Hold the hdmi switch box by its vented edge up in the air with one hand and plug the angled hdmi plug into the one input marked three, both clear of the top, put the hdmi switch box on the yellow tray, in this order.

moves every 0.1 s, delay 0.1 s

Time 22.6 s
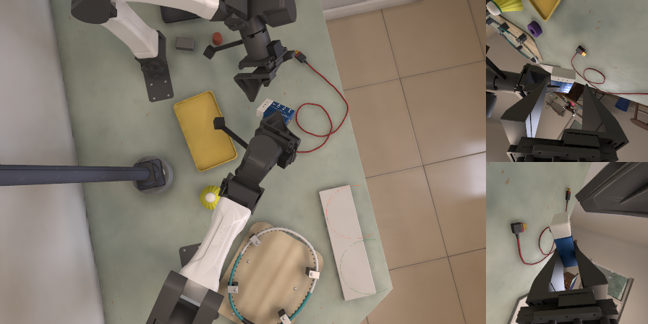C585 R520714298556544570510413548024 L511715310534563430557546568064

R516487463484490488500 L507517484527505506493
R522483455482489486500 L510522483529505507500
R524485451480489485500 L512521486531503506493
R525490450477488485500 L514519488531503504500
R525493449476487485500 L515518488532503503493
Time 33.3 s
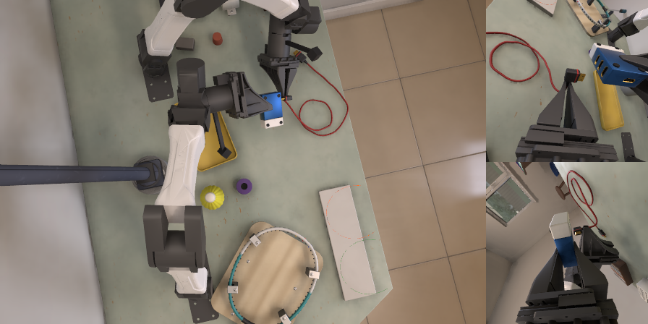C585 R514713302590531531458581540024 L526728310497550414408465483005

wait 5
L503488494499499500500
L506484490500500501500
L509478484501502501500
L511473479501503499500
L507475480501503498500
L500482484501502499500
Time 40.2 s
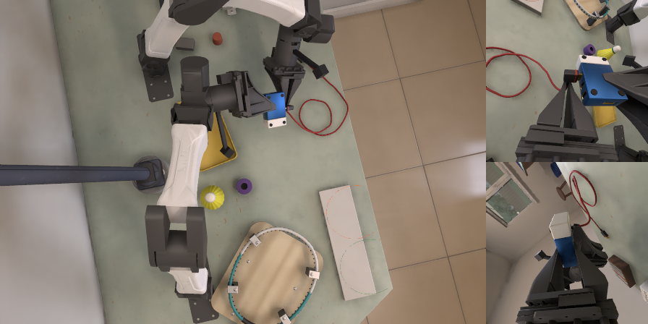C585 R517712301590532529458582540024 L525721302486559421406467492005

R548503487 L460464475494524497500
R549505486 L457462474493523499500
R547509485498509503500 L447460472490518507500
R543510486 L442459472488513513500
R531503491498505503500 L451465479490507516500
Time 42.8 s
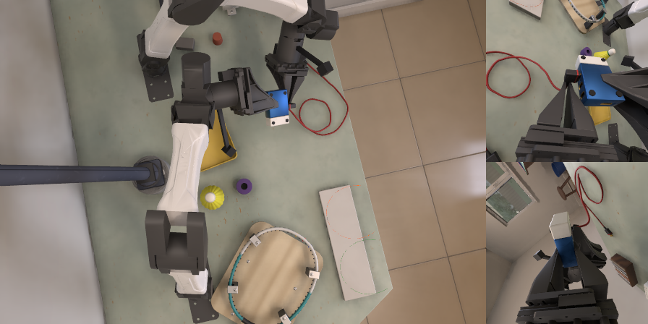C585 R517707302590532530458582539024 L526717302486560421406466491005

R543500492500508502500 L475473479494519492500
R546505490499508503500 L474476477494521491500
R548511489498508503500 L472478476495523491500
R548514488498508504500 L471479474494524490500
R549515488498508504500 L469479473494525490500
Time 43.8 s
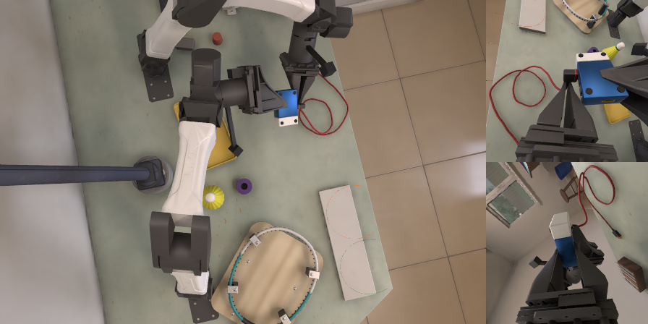C585 R523704301591532526460583539024 L532713301490563423401486502005

R544509493 L463470478494515499500
R536502495500505503500 L468472483496512502500
R526493499502503502500 L473474489496507506500
R516485502503501501500 L478476495497502510500
R506479505504499501500 L483478501498497515500
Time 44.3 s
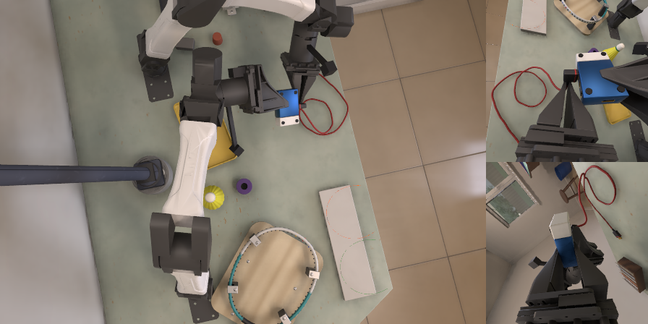C585 R524702301591533526459583538024 L532712301491562422401486501005

R497472508505497500500 L487481506499492519500
R490466510506496499500 L493483510499489521500
R483467510506496498500 L499487512500487518500
R478470508505495497500 L506491513501487512500
R479473507 L509493512501489506500
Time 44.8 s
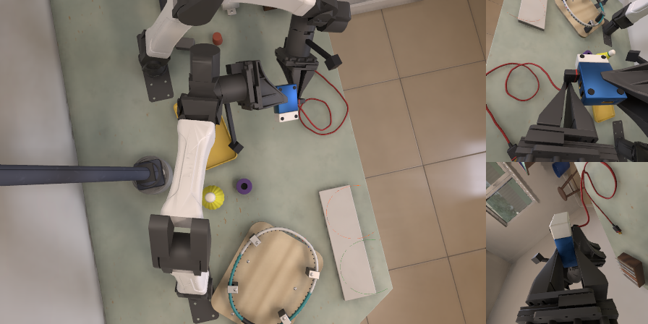C585 R521700303590533530457582538024 L531710304487561422405471493005

hold
hold
L512495508
hold
hold
hold
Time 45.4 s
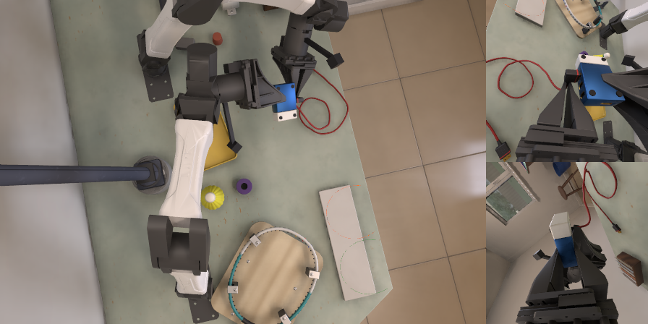C585 R520699304590532530458583537024 L530710304486560421407464490005

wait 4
R490483502504496498500 L508496500498495495500
R493490501501494498500 L504498494494495494500
R493496497498493497500 L502503489490494494500
R492502493496491496500 L501509485488493494500
R492507490494491496500 L500513482487493494500
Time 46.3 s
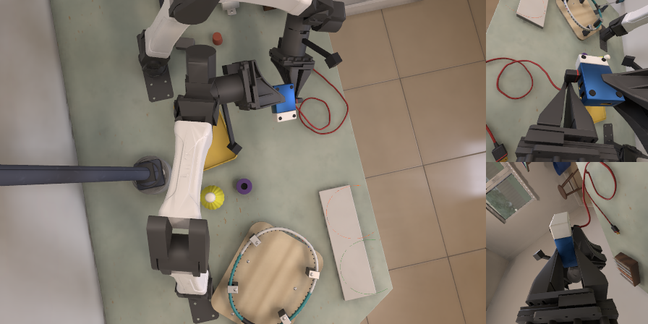C585 R519700303589532531458584534024 L529710303488558419407465488005

R493508488493491496500 L501513482487493493500
R494505488494492496500 L501510484489494493500
R497504489495494496500 L498506486490496494500
R510514488496499498500 L486499481490502498500
R525526487496503500500 L470492475489509501500
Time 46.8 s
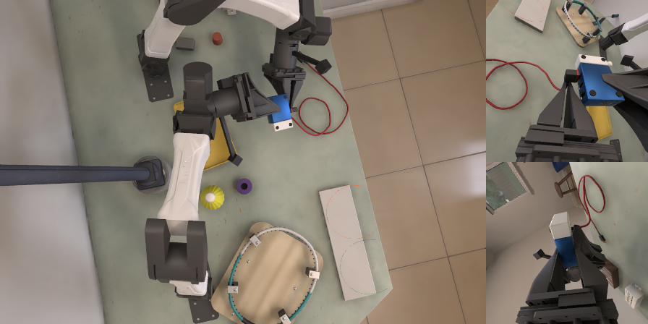C585 R518707299588533534458588522024 L527717298493549413408464487005

R533532487497506502500 L459485472488512505500
R538535487497507503500 L450479468487515508500
R540537487497508504500 L445479466487519510500
R541540487 L443479465487521511500
R541542487496508505500 L441477464486522511500
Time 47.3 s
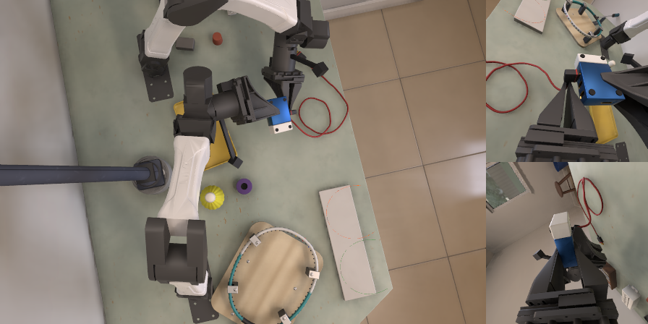C585 R519710298588533534459589521024 L526719297493547412406467490005

R542543487 L439474464486521511500
R542541487 L438471465485516512500
R542540486 L437469465484513513500
R541540486 L436472465485513516500
R538538486 L438476467487514517500
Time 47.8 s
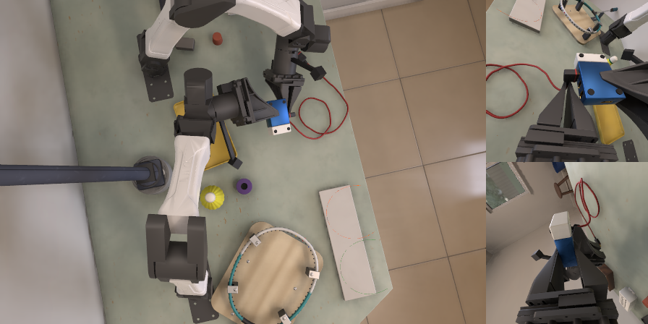C585 R519713297588534533458589520024 L525722296490547412405470495005

R529528489499507502500 L453482475491509515500
R518517492500505500500 L469491485495504512500
R505510496501503498500 L485502494498498509500
R494504499501501497500 L499510502501493506500
R489499500501500496500 L508513506503490504500
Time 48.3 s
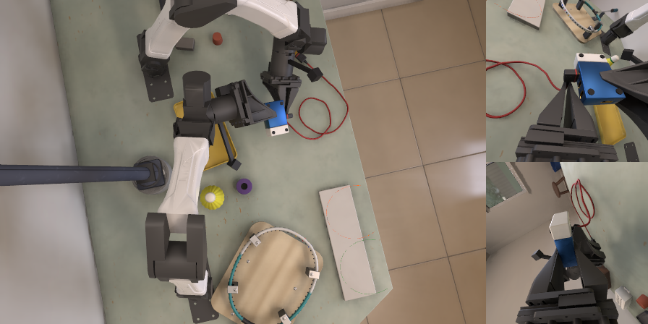C585 R517715297587535534457588519024 L525725296491546412406468493005

R486495501502500495500 L515514509504489501500
R487494500 L516513509
R488495500 L516513509505492498500
hold
hold
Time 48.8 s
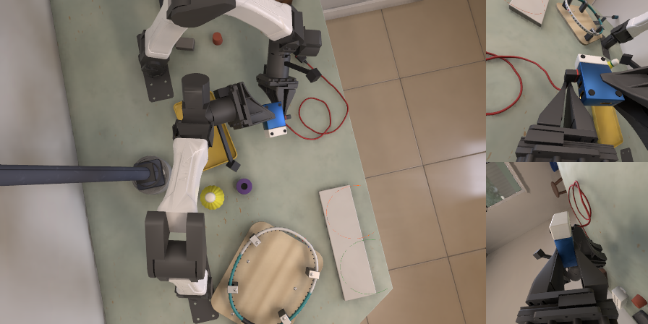C585 R515717297587535536457588518024 L525727297495545411408464487005

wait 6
L513508508
L512508508
R494494500502501497500 L505504504503498498500
R497497500502500499500 L497500500501499499510
R498497500 L496503501501501500500
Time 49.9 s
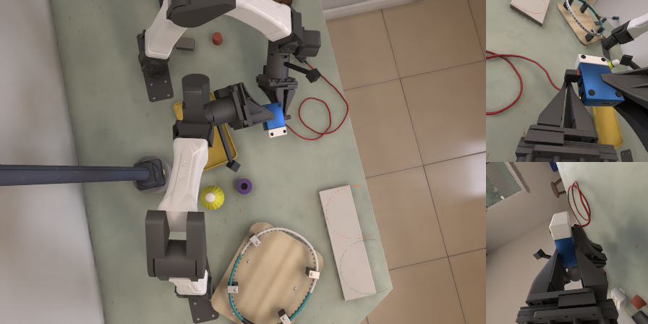C585 R515717297587535536457588518024 L525727297495545411408463486005

L496507504501502502500
L497505510502503502500
L500501519503503502504
R501498500 L503496534504502500500
R500499500501501500500 L505489549506501499518
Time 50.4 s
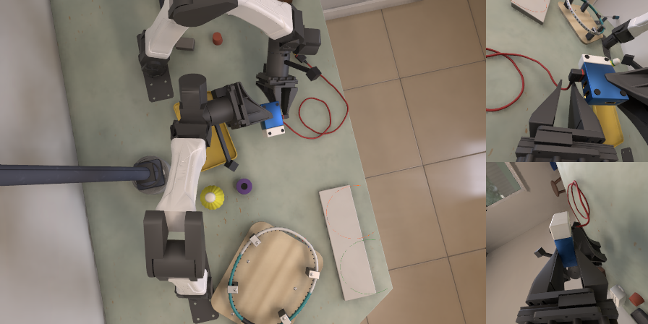C585 R514717298587534536457588518024 L525728298494545411408463487019

R498504501501501504500 L506480563509498494500
R494509503502502510500 L502473568511496490519
R489511504504504516500 L496476561512496490500
R485510507508506522500 L492479549511497491500
R484508508511509525500 L492481533
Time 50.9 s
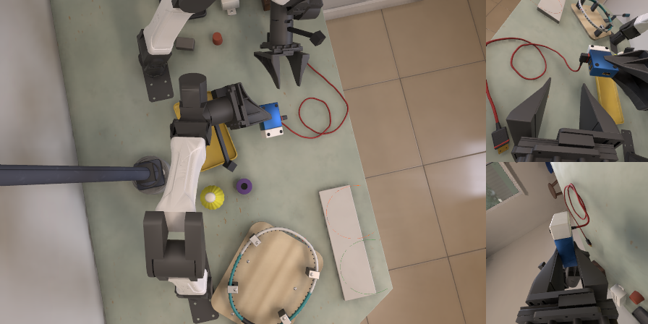C585 R513718298585539536452586520024 L529723318504552415407470478055

R484510506512511528500
R483512504512511529500
R483513504512512530500 L497494504504502497500
R481511505512511530500
R479506506514511530500
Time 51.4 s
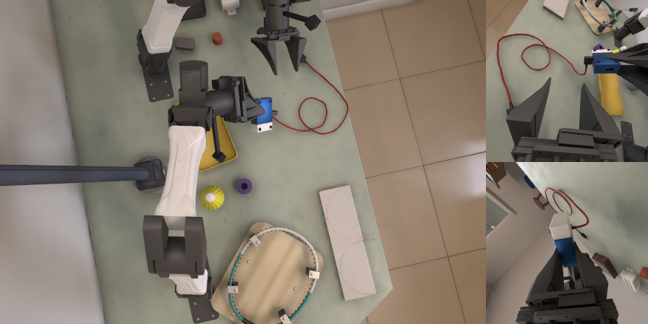C585 R509718301576554536435566537024 L527720324507555417407474475055

R477498509516510530500
R477492510518509529500
R477489511518509529500
R477488512519509530500
R477487514520509530500
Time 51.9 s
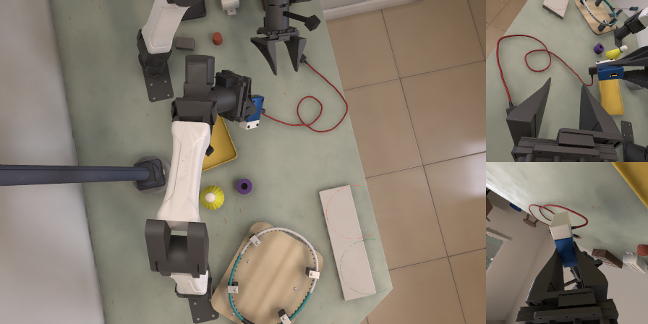C585 R503719304560569539424536553024 L527720324507556417407474475055

R477487517521508530500
R476489516521508530500
R475490514520508529500
R475488514520508529500
R475487514520508529500
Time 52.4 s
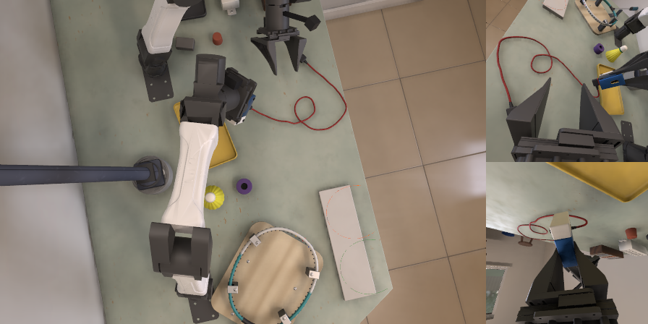C585 R497720307543578546423506563024 L527720324507556417407474475055

R476488514520508530500
R476488514520508530500
R477486514521508530500
R477484515521508529500
R477481516522508529500
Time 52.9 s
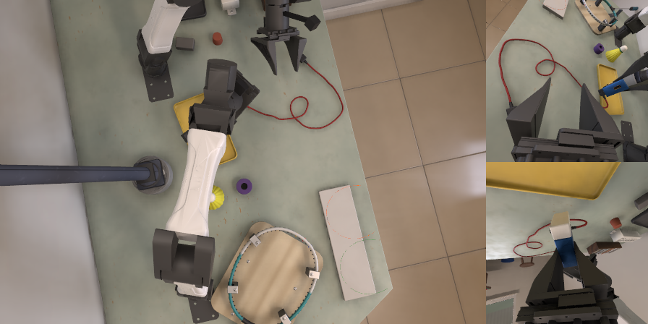C585 R492721309527580553430478568024 L527720324507556417407474475055

R477479517522508529500
R477478518523508529500
R476477518523508529500
R477476517523508529500
R477475517523507529500
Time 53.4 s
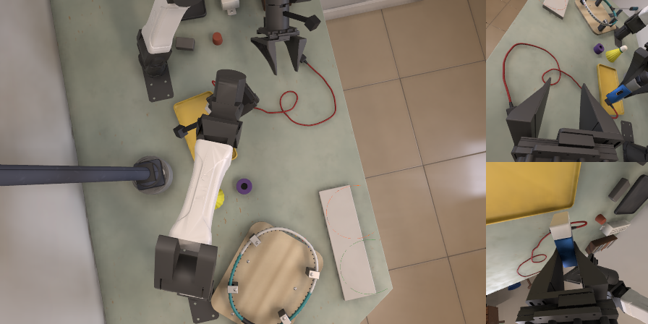C585 R486721311511577563447451569024 L527720324507556417407474475055

R478474517523507530500
R479474517523507530500
R479474515523507529500
R479474512523507529500
R480479502522505526500
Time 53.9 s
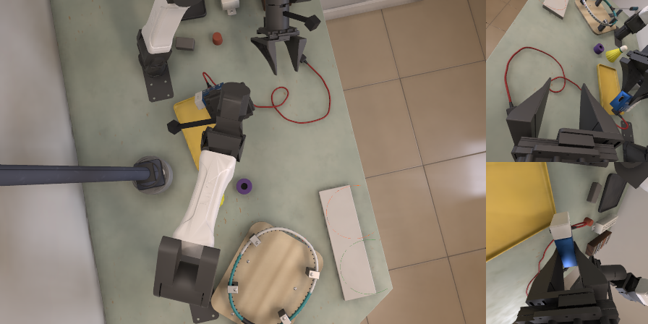C585 R479722313496566575472427563024 L527720324507556417407475475055

R482486489521504523500
R486493476
R490500467514501511500
R494498470511500506500
R497492479
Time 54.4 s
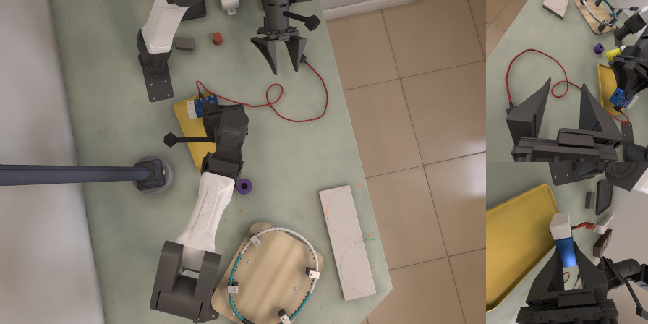C585 R475727305489559580489419558024 L527720324507556417407475475055

R499485490
hold
hold
hold
hold
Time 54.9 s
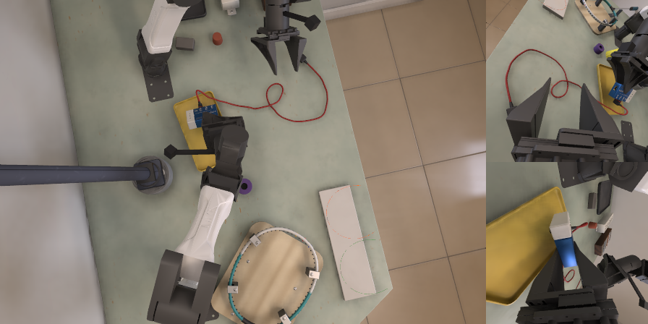C585 R475728301489556582490417555024 L527720324507556417407475475055

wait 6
R494499502504499502500
R489510503503498502500
R487516502502498503500
R487520501
R489520500500499503500
